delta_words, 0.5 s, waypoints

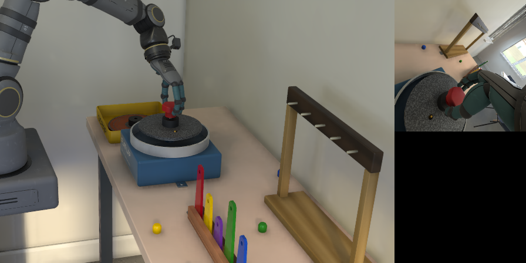R -35 582 1488, -1 100 0, 52 0 -86, 50, tips 13 8 105, 18 71 106, 3 71 106. Base. Camera 742, 2 40 92, 100 -5 0

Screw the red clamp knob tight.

R left 1 away 1 ccw 63 close 1t500500500i500500500m500501500 B500500500
